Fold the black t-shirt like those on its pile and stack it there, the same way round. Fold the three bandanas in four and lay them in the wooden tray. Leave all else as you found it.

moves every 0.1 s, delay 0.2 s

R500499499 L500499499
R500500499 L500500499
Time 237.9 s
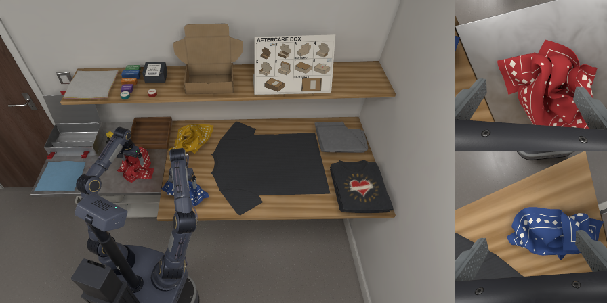C549 R434856507500600500405500532110e445822433 L353873562500600500405500532110e321829492

hold
Re501495499 Le499495500
Re502492499 Le499492499
Re503490498 Le499490499
R501500499e503489498 Le499489499
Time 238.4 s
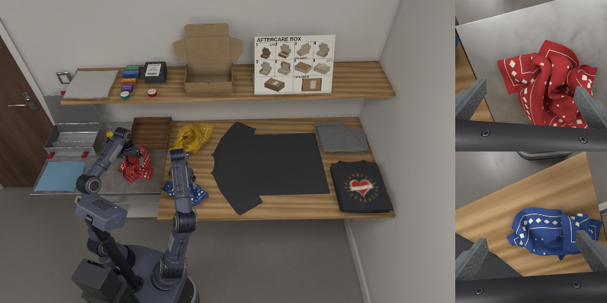C549 R434856507500600500405500532110e445822433 L353873562500600500405500532110e321829492

Re503487498 Le498487499
Re503485498 Le498485499
Re503484498 Le498484499
Re503482498 Le498482499
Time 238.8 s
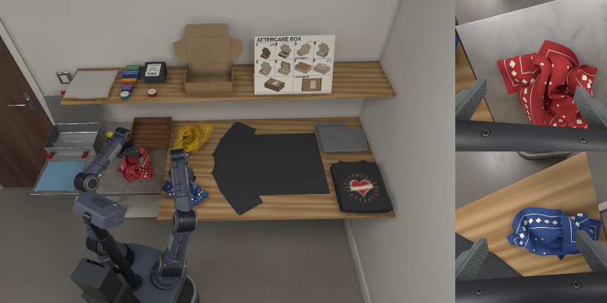C549 R434856506500600500405500532110e445817431 L353873562500600500405500532110e320824491

Re503481499 L501500499e498481500
R500500499e503480499 Le498481500
Re502480499 Le498481501
Re502479499 Le498480501
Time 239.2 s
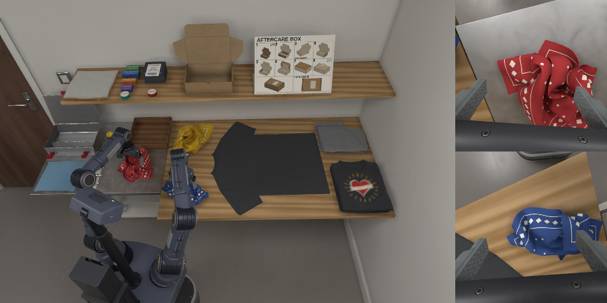C549 R434856507500600500405500532110e446809430 L353873562500600500405500531110e319816491

Re502479500 Le498480502
Re501479501 Le499480503
Re501479501 Le499481503
Re500479501 Le498481503
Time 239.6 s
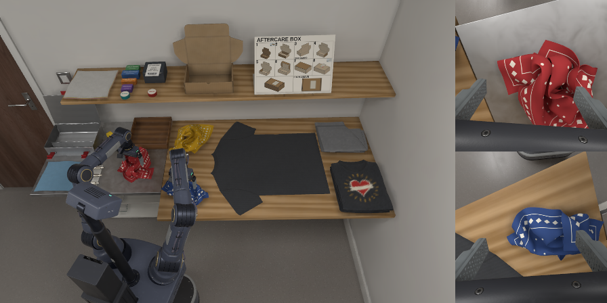C549 R434856507500600500405500532110e447800429 L353873562500600500405500531110e318807492

Re500480502 Le498482504
Re500480503 Le498482504
Re500480503 Le499482505
Re499480503 Le499482505
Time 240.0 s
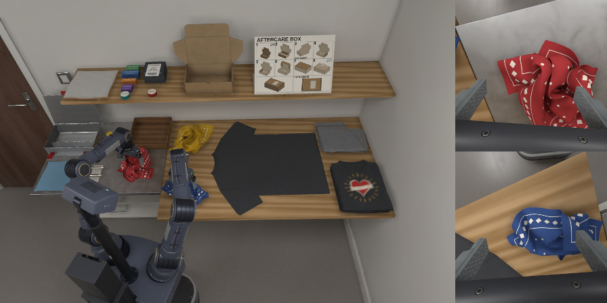C549 R434856507500600500405500532110e447791429 L353873562500600500405500532110e318799493

R501499499e499480503 Le499483506
Re499480504 Le498483506
Re499481505 L500498499e498484506
Re499485504 Le499487505
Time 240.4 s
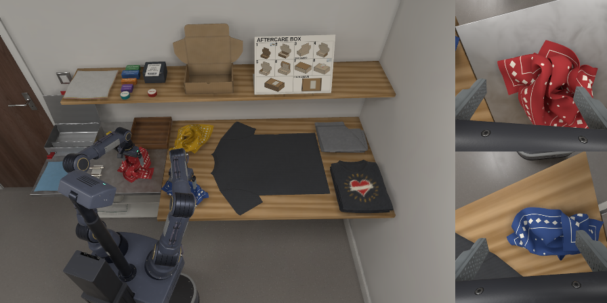C549 R434856507500600500405500532110e448783431 L353873562500600500405500532110e319792495

R500499499e498489503 Le499490504
Re499491503 Le499492504
R500498499
Re499495502 Le500496502
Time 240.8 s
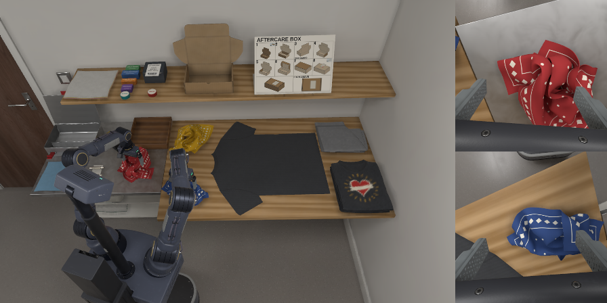C549 R435856507500600500405500532110e448776432 L353873562500600500405500531110e319786497

hold
hold
hold
hold
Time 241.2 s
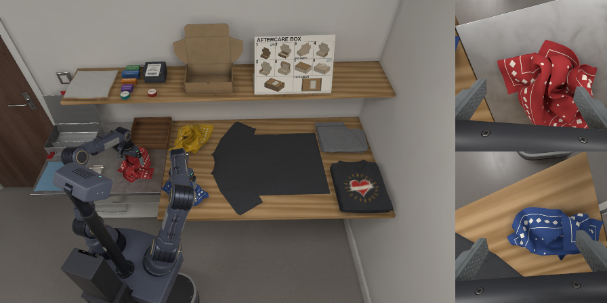C549 R434856507500600500405500532110e448774433 L353873562500600500405500531110e320784498

hold
B500497501
B501491502
B502484504
B503478505
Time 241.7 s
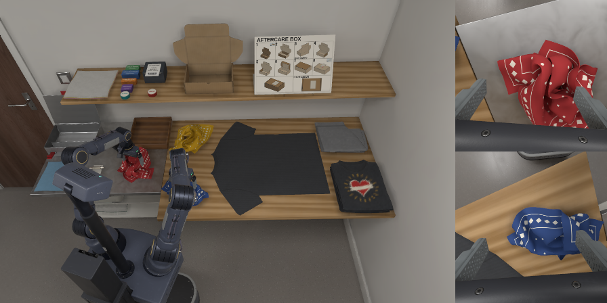C549 R435856507500600500405500532110e448774433 L354873562500600500405500531110e320784498

B504472507
B505465508
B506460509
B507454511
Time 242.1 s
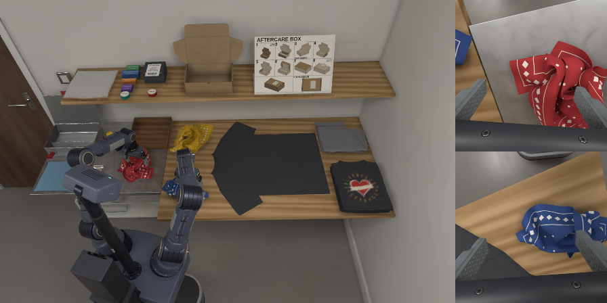C549 R444856506500600500405500530110e457774432 L361873559500600500404500530110e328784495

B507449513
B508445514
B508442514
B509438515
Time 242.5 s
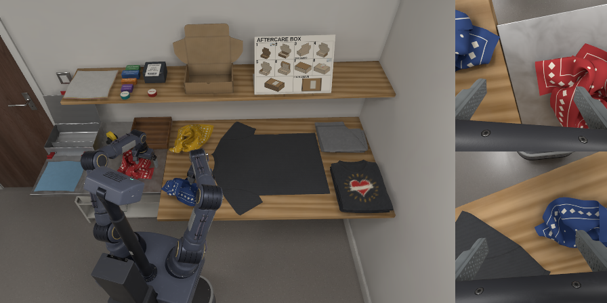C549 R461856505500600500404500527110e476774432 L377873555500600500404500526110e344784490

B509434515
B510431516
B511428517
B511427518
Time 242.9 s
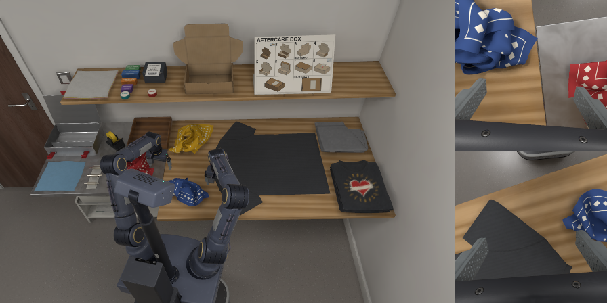C549 R483856504500600500403500522110e501774432 L397873551500600500402500522110e367784485

B511426518
B511425518
B510426518
B510428517
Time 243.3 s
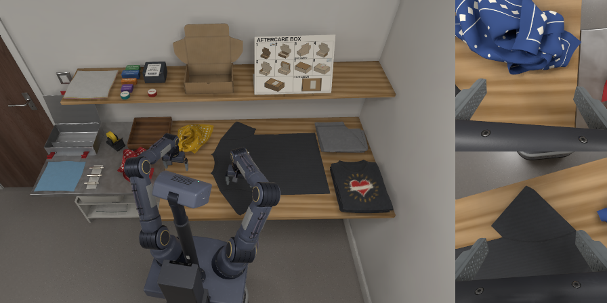C549 R510856505500600500401500517110e531774434 L422873547500600500401500517110e394784480

B511429517
B511430517
B510433516
B509436515
